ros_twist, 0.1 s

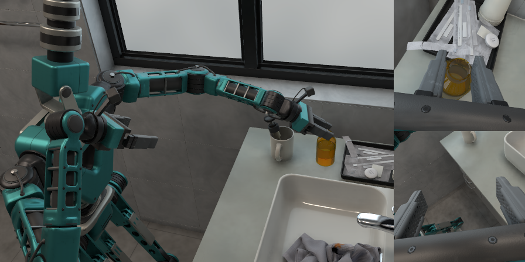R 308 -63 414, 30 74 -60, 89 -44 -9, 94. L 705 391 127, 80 19 -57, 23 -97 0, 35. Camera 803 -792 1063, -33 72 -61, 93 34 -11

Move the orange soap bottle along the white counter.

right_twist: {linear: {x: 0.000, y: 0.000, z: 0.000}, angular: {x: 0.00, y: 0.00, z: 0.00}}
right_gripper: {position: 0.094}
left_twist: {linear: {x: 0.000, y: 0.000, z: 0.000}, angular: {x: 0.00, y: 0.00, z: 0.00}}
left_gripper: {position: 0.000}
